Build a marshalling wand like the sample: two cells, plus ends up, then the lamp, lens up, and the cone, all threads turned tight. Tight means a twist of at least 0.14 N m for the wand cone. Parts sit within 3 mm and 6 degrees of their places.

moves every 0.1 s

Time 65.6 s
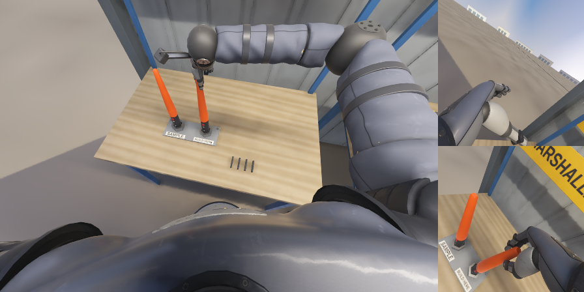C564 R485601365499600500493500600013t514531624i524561625m506557625r490543556l478542551e568549330 L376534312503535594600503496096t515512623i521394624m504394625r487393622l472396602e369577221 E492564

R500500498500554500500
R500500498499554500500e449499500
R500501497499554499500e449484497 Le502500498
R500501497499554499500e450477493
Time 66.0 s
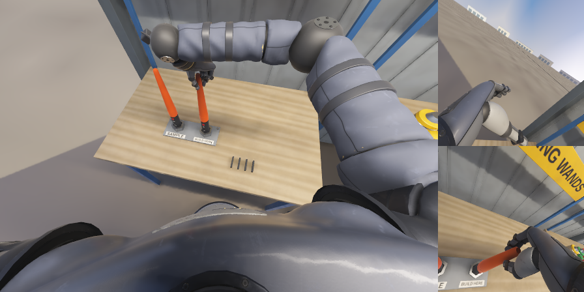C564 R485601364499600501566500575013t514530624i524561626m506557625r490543556l478542551e547547330 L376534312503535594600503496096t515512623i521394624m504394625r487393622l472396602e369577220 E492564

R499500497499551499500e455490491
R499500498499542500500e466500492
R499500500500530500500t502508498i499494498m500498499e477500493
R500500500500515500500t500501500i500499500m500499500
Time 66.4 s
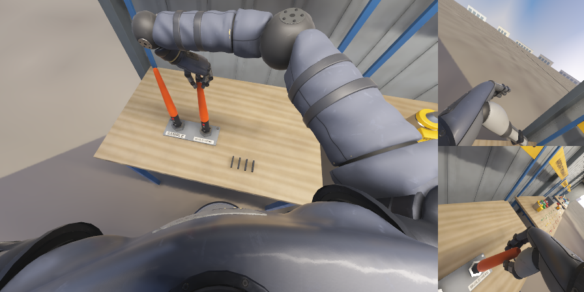C564 R485601364500600501598500522014t514530624i524561626m506557625r490543556l478542551e533543327 L376533312503535594600503496096t515512623i521394624m504394625r487393622l472396602e369577221 E492564

Rt500499500i500501500m500501500
Rt500498500i500503500m500503500
R500500500500495500500t501497500i500504500m500504500
R500500501500482500500t501494500i500507500m500509500r500499501l500499501
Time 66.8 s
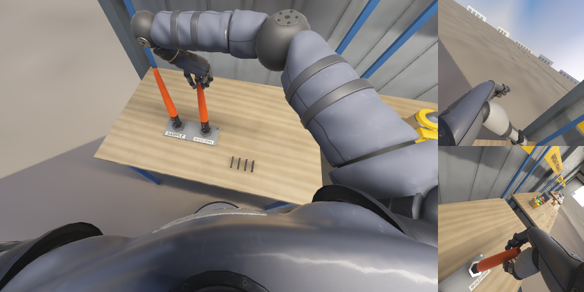C564 R484601364500600500598500520019t514528624i524564626m506560625r490543556l478542551e532544327 L376534312503534594600503496096t515512623i521394624m504394625r487393622l472396602e369577221 E492564

R500500501500468500500t501494500i500507500m500511500r500499502l500500503
R501500501500456500500t501497500r500499505l500499504e531485507
R501500500500448500500r500499504l501498506
R501499500500445500500r500499507e546484504
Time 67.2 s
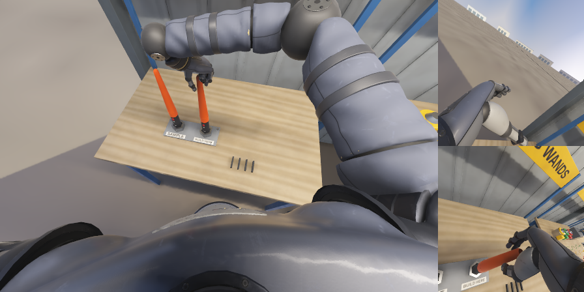C564 R484602364500600500568500573033t515523624i524571626m506570625r490541560l478541555e545539329 L376534312503535594600503496096t515512623i521394624m504394625r487393622l472396602e370578220 E492564

R500500500500445500500l500499502
R499499501499446500500r500499504l500500502e549494500
R499500501499446500500r500500502e548497498
R500500500500445501500
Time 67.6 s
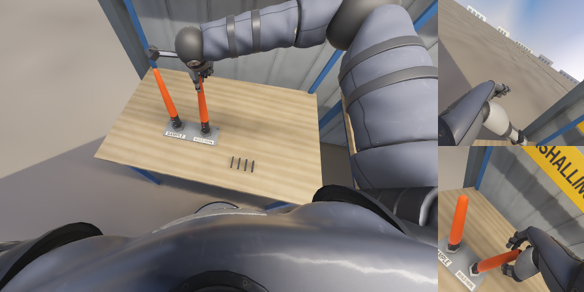C564 R484602364501600500492500600033t515523624i524571626m506571625r490540565l478540558e565535329 L376534312503534594600503496096t515512623i521394624m504394625r487393622l472396602e369577220 E492564

R501500500500448501500r500500501e540503494
R501500501500455501500l501499501e527497494
R499500502499460501500
R498499502499463501500
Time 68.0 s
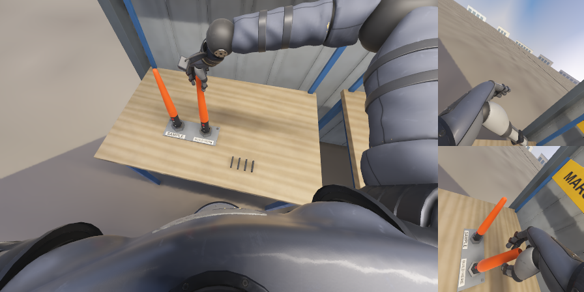C564 R484602364500600500429501571033t515523625i524571626m506571625r490540566l479539560e577535327 L376534312503534594600503496096t515512623i521394624m504394625r487393622l472396602e369577221 E492564

R499500502500465501500
R501500501500465500500
R500500501500464500500t500501500i499498500e499530502
R499500501500461500500t500506499i499496499m500498500r500500499l500500499e490544503
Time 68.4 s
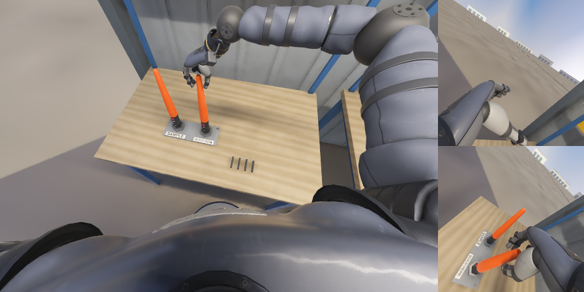C564 R484601365500600499403500526032t515523624i524571626m506571625r490540566l479539560e579544328 L376534312503535594600503496096t515512623i521394624m504394625r487393622l472396602e369577221 E492564

R499501500500459500500t500501500i500499500m500501500r499500500l500501500e480547503
R500501500500460500500t500506499i500497500m500498500r500500499l500500499
R500501500501463500500t500502500i500499500m500499500l500500501
R499499500501474500500t500506499i500496499m500496499r500500498l500500499
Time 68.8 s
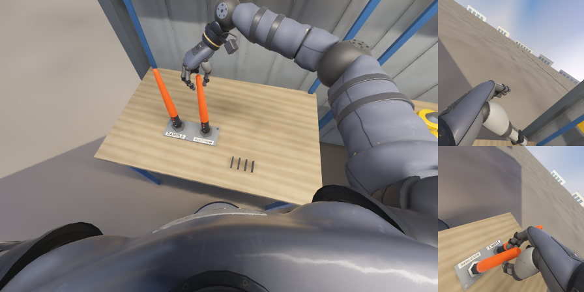C564 R484602364500600500405500468025t515528624i524567625m506569625r490540566l479539559e569557329 L376534312503535594600503496096t515512623i521394624m504394625r487393622l472396602e369577220 E492564

R500499500500488500500t500503500i500495500m500496500r500500501l500500501
Rm500496500r500500501
Rt500499501i500496501m500497501
Rt500497501i500501500m500496501
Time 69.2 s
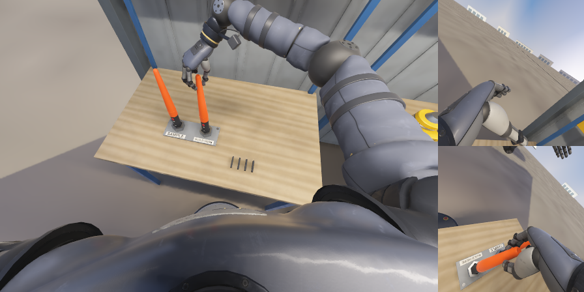C564 R484601365500600499409500458020t515529624i524563626m506565625r490540566l478539560e565558330 L376534312503535594600503496096t515512623i521394624m504394625r487393622l472396602e369577221 E492564

Rt500498500m500496500
Rm500495500
R500500500500501500500m500494500
R500500500
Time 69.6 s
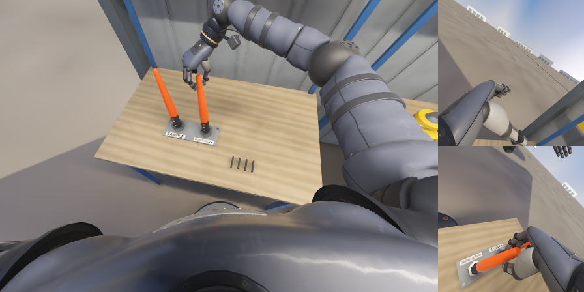C564 R484601365500600499409500459020t515527624i524565626m506559626r490540566l478539560e566557329 L376534312503535594600503496096t515512623i521394624m504394625r487393622l472396602e369577220 E492564

Rm500495500
Rm500494500
Rm500494500
R500500500501510500500t500504500i500498500m500499499l500500499
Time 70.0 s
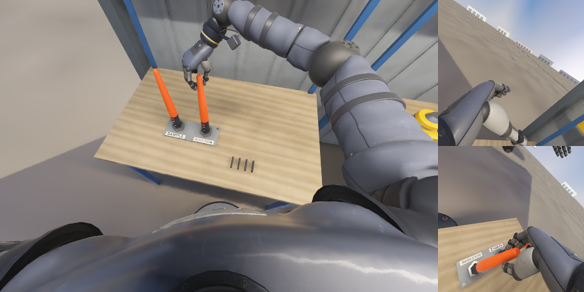C564 R484601365500600499409500459018t515526624i524565626m506554626r490540566l478539560e565558329 L376534312503535594600503496096t515512623i521394624m504394625r487393622l472396602e369577220 E492564

R501500500501524500500t500509498i500496499m500499498r500500498l501500498
R502500500501534500500r500500497l501500497
R502500500500540500500t500508498i499496499m500496498
R501499499500542501500t502507499i499495499r500500497l501500497
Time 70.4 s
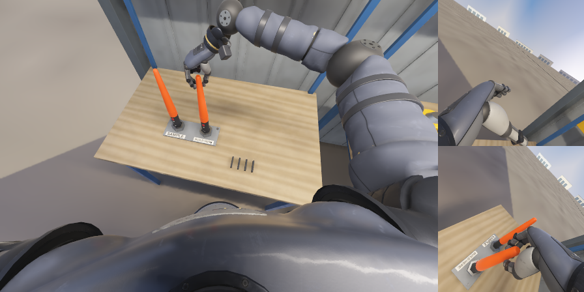C564 R484602365501600500400501504011t514532623i524563625m506553625r490540564l479539557e576556328 L376534312503535594600503496096t515512623i521394624m504394625r487393622l472396602e369577220 E492564

R500499499500541501500t503508498i499494498m500496498r500500497
R499500499500540500500t503508498i499493498l500500498
R500500499500540500500t503509498i499493498m500498499r500500497l500500498
R501500499500542500500i499492498l500500498
